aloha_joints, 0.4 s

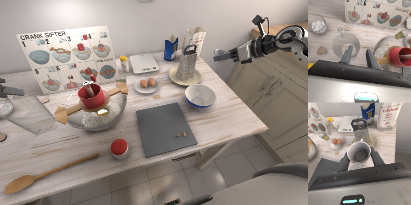R joints 10 76 -6 94 -83 46 -24, 522 -435 229, 73 33 -61, 38 -92 -4, 58. L joints 40 69 -34 113 -121 70 30, 511 340 228, 62 -6 -78, -9 -100 0, 40. Torso joints 470. Base. Head -16 50. Camera 114 -21 519, 62 -17 -76, -27 -96 0
[0.707, 1.200, -0.588, 1.975, -2.104, 1.225, 0.528, 0.36, 0.181, 1.318, -0.105, 1.639, -1.450, 0.807, -0.417, 0.53, 0.470, 0.000, 0.000, 0.000, -0.274, 0.870]

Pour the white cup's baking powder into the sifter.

[0.706, 1.200, -0.588, 1.975, -2.104, 1.225, 0.527, 0.36, 0.316, 1.256, -0.242, 1.870, -1.623, 0.881, -0.158, 0.44, 0.470, 0.000, 0.000, 0.000, -0.273, 0.870]
